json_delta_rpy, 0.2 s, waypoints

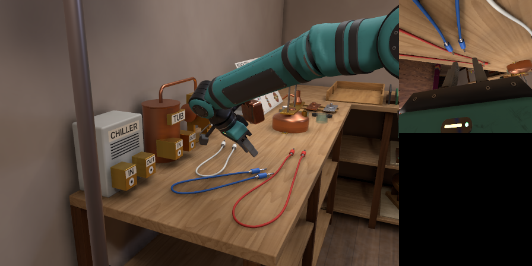R 366 -535 81, -57 -31 -76, 47 -88 0, 32. Camera 442 475 443, 7 -95 -29, -100 -8 -1

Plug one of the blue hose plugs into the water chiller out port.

{"arm": {"position": {"x": -6.1, "y": -2.4, "z": -21.0}, "rotation": {"roll": 0.1, "pitch": 0.0, "yaw": 0.0}}}
